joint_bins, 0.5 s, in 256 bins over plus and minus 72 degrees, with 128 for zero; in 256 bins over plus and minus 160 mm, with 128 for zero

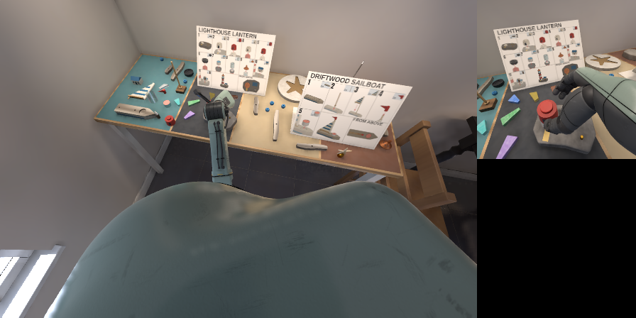R joints 25 17 99 -9 -65 64, 699 -284 118, 62 15 -77, 25 -97 1, 64, tips 19 15 149, 31 98 150, 8 98 150, -13 49 79. Torso joints 667. Base. Head -32 63. Camera 84 -34 788, 39 -24 -89, -53 -85 0

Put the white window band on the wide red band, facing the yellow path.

132 124 146 132 114 122 166 128 125 128 128 131 128 128 131 128 128 128 128 128 128 128 128 128 128
